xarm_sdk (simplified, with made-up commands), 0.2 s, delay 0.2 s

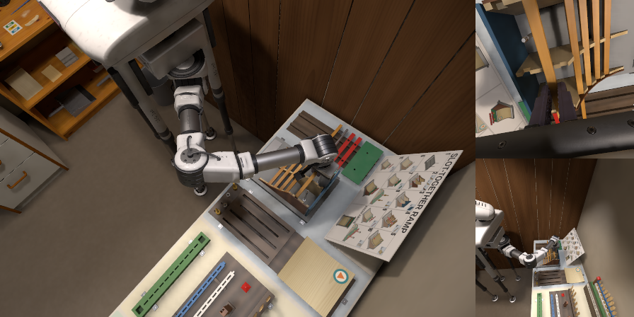R 724 126 127, -1 11 -99, -99 -11 0, 11. Base. Camera 871 -258 1106, -35 20 -91, 67 74 -9
arm.set_servo_cartesian([723.7, 125.7, 126.7, -179.7, 6.2, -83.4])
arm.set_gripper_position(85)
base.move(0.0, 0.0, 0.0)

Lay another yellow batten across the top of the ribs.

arm.set_servo_cartesian([723.8, 125.6, 117.8, -179.7, 6.2, -83.4])
arm.set_gripper_position(62)
base.move(-0.1, 0.0, 0.0)
